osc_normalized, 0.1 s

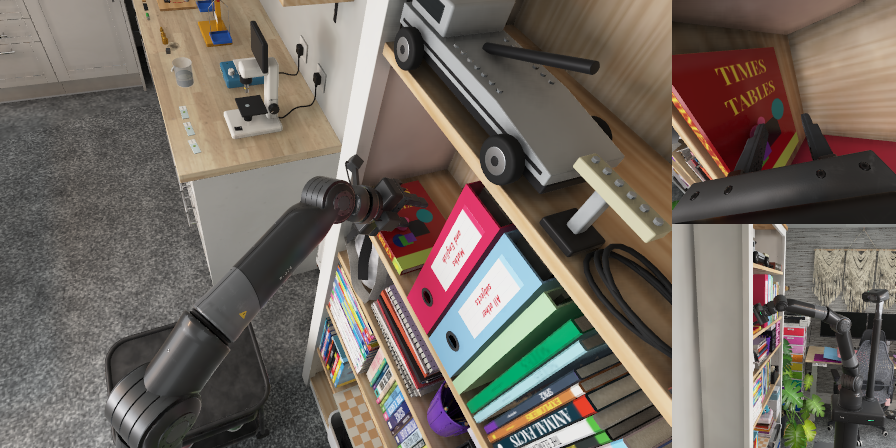R 362 -634 1408, 2 -87 -49, 0 -49 87, 49. Camera -65 -210 2067, 53 -32 -79, -37 -92 12

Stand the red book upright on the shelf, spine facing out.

[0.002, 0.072, 0.000, 0.000, 0.000, 0.000, 0.09]
